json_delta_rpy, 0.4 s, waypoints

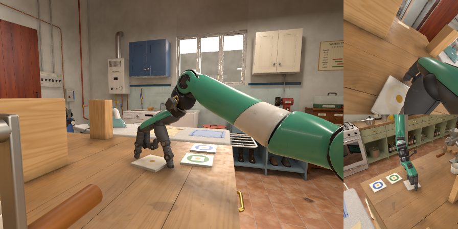R 668 186 20, 2 1 -100, 87 50 2, 80, tips 21 -10 153, 21 126 154, 9 54 93. Camera 146 391 216, 88 -46 -10, -47 -88 1

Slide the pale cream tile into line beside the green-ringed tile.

{"arm": {"position": {"x": -1.4, "y": -0.2, "z": -3.9}, "grip": 0.62, "thumb": {"thumb_x": -0.3, "thumb_y": 5.7, "thumb_z": 1.0}, "index": {"index_x": 0.0, "index_y": -4.0, "index_z": 1.0}, "middle": {"middle_x": 0.0, "middle_y": 0.0, "middle_z": 0.1}}}
